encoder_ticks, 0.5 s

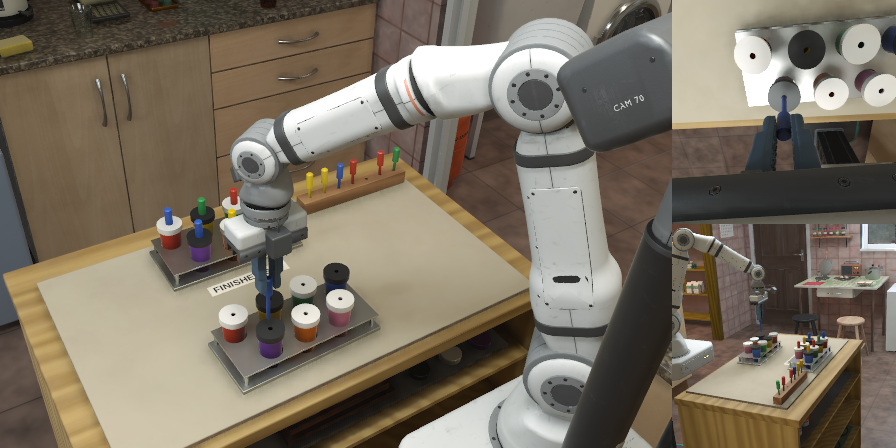R joints -36 12 113 1 56 33, 415 265 1088, -3 0 -100, 5 -100 0, 13. Torso joints 539. Base. Camera -305 631 1815, 66 -44 -61, -53 -85 5
1636,2189,3329,2061,2688,2423,13,539,0,0,2048

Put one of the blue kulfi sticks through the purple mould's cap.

1633,2196,3352,2067,2661,2422,0,539,0,0,2048
